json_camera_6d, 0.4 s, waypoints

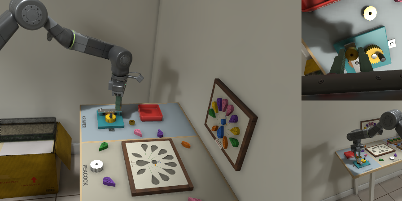R -142 21 1224, -10 88 47, -5 47 -88, 25. Camera 680, 10 -87 -48
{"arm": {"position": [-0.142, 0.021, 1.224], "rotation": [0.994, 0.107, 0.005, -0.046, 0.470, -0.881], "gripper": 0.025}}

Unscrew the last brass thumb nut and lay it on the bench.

{"arm": {"position": [-0.119, 0.006, 1.221], "rotation": [0.995, 0.099, 0.019, -0.030, 0.471, -0.881], "gripper": 0.013}}
